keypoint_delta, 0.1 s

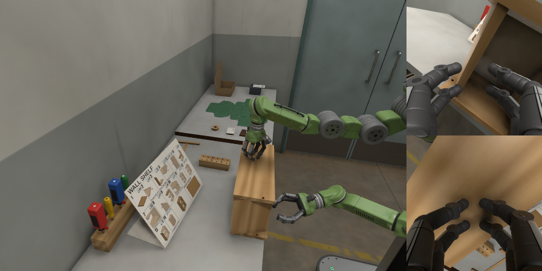R 231 669 940, -1 100 0, -85 -1 -52, 14, tips 18 -15 147, 18 15 146, -18 15 147, -18 -15 147. L 309 794 719, -97 22 -10, -18 -40 90, 36, tips 18 26 147, 18 -26 146, -18 -26 147, -18 26 146. Base. Camera 916, 0 51 86, 100 1 0

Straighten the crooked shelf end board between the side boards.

R500522500507500503500501499t499499501i500500501m500501500r500499501 L498507495501501500495482502t500500500i500500500m500500500r500501500 B500500500
